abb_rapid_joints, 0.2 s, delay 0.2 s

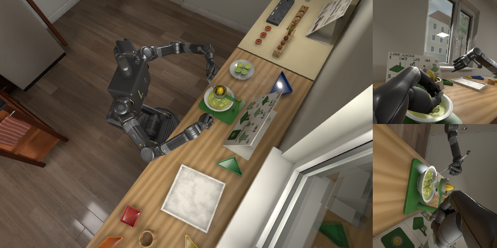R joints 77 42 -45 85 100 -70 -93, 608 -162 182, 72 24 -65, -35 93 -4, 0, tips 21 44 80, 17 48 124, 6 43 75, -10 40 67, -22 39 60. L joints 46 50 -26 92 130 -55 -18, 512 175 164, -12 -87 -47, -74 40 -55, 0, tips 14 -39 124, 24 -50 125, 6 -52 125, -10 -42 56, -22 -42 51. Torso joints 244. Base. Camera 664 -687 1387, -16 37 -92, 97 24 -8
T_ROB_R: MoveAbsJ [77.3,42.0,-45.2,85.1,99.7,-70.0,-93.2], vmax, fine, tool0;
T_ROB_R: g_MoveTo 0.0;
T_ROB_R: Set_thumb [21.4,44.3,80.1];
T_ROB_R: Set_index [17.3,47.5,124.3];
T_ROB_R: Set_middle [6.2,43.5,74.6];
T_ROB_R: Set_ring [-10.2,39.8,66.5];
T_ROB_R: Set_little [-22.3,38.9,60.0];
T_ROB_L: MoveAbsJ [46.0,50.0,-25.6,92.4,129.7,-54.7,-17.7], vmax, fine, tool0;
T_ROB_L: g_MoveTo 0.0;
T_ROB_L: Set_thumb [14.4,-39.0,123.7];
T_ROB_L: Set_index [24.1,-50.1,124.9];
T_ROB_L: Set_middle [5.9,-52.4,124.9];
T_ROB_L: Set_ring [-10.5,-42.0,56.3];
T_ROB_L: Set_little [-22.1,-42.2,50.9];
Set_torso [244.0];
Set_base [0.0,0.0,0.0];

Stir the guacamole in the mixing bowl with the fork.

T_ROB_R: MoveAbsJ [77.3,41.9,-45.2,85.1,99.7,-70.0,-93.2], vmax, fine, tool0;
T_ROB_R: Set_thumb [21.3,44.4,80.2];
T_ROB_R: Set_index [17.2,48.1,124.7];
T_ROB_R: Set_middle [5.9,43.2,74.8];
T_ROB_R: Set_ring [-10.1,39.7,65.8];
T_ROB_L: MoveAbsJ [48.3,53.2,-30.1,100.3,126.3,-49.5,-7.7], vmax, fine, tool0;
T_ROB_L: Set_thumb [16.9,-55.4,117.4];
T_ROB_L: Set_index [21.7,-42.5,121.7];
T_ROB_L: Set_middle [6.0,-44.2,120.5];
T_ROB_L: Set_ring [-10.7,-42.2,56.2];
T_ROB_L: Set_little [-21.4,-41.4,51.4];
Set_base [0.0,0.1,0.0];
